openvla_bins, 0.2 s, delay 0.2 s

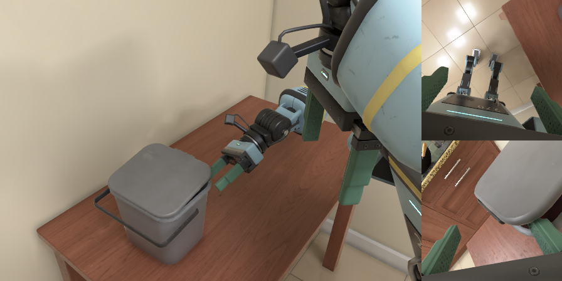R 6 97 877, -72 65 -23, -36 -7 93, 86. L 137 22 428, -1 83 55, -11 -55 83, 110. Camera 1538, 1 -83 -55

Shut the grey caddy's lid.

142 113 130 128 128 128 214 128 128 128 128 128 128 255
